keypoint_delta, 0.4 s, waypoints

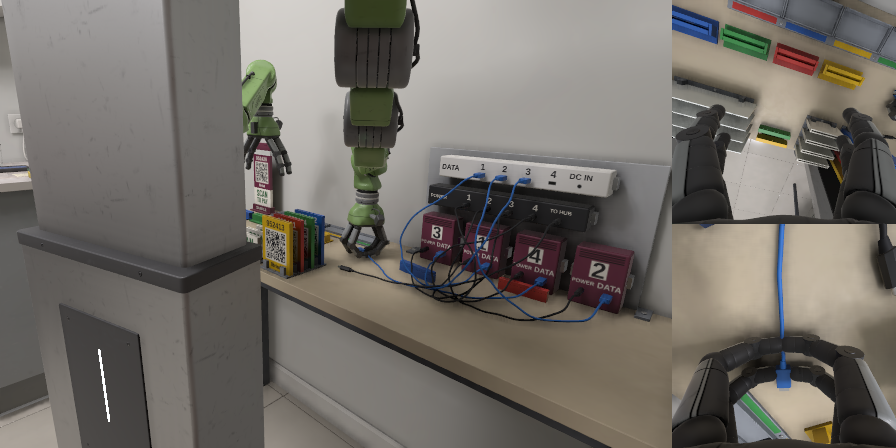R 84 367 1033, -1 100 2, -93 0 -36, 0, tips 18 -6 129, 18 4 129, -18 13 129, -18 -15 130. L -207 160 1204, 0 100 2, 89 1 -46, 126, tips 18 74 147, 18 -74 147, -18 -74 147, -18 74 147. Base. Camera 367, 1 26 97, 100 -2 0

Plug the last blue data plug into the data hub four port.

R551370430503499496501500506t500517485i500473476m500471477r500530477 L500500500 B500500500
